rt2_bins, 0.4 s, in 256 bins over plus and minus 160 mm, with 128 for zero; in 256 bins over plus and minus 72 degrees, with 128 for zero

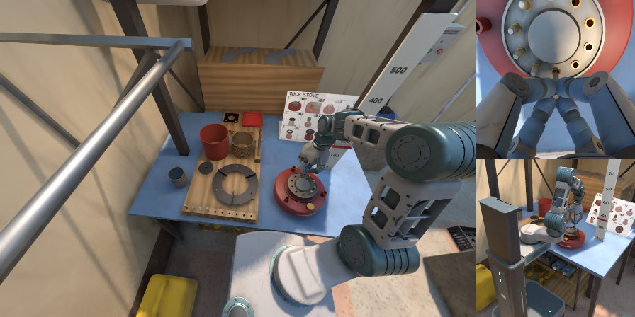R 469 -86 168, 0 0 -100, 78 63 1, 2, tips 0 -10 158, 11 0 157, 0 11 158, -10 0 158. Base. Head 7 53. Camera 14 172 794, 60 7 -79, 12 -99 0

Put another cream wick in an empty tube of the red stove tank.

0 128 128 110 128 128 128 255 128 128 128 128 128 128 128 128 128 128 128 128 128 128 128 128 128
